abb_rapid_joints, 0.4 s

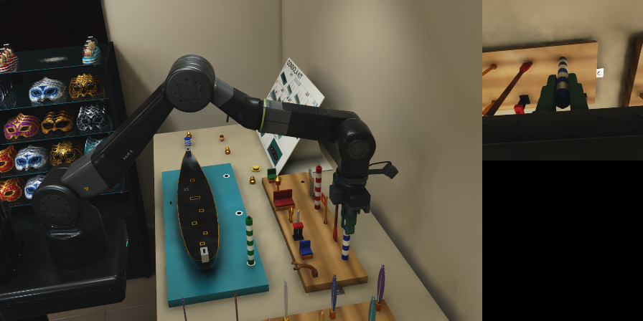R joints 11 58 44 0 78 -11, 719 -193 121, 0 0 -100, -1 -100 0, 15. Torso joints 477. Base. Camera 353 -1007 805, 13 86 -50, 98 -18 -5
MoveAbsJ [10.8,58.0,43.5,0.0,78.3,-10.5], vmax, fine, tool0;
g_MoveTo 14.8;
Set_torso [476.8];
Set_base [0.0,0.0,0.0];

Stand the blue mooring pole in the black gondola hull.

MoveAbsJ [10.8,56.6,42.0,0.0,81.4,-10.5], vmax, fine, tool0;
g_MoveTo 0.0;
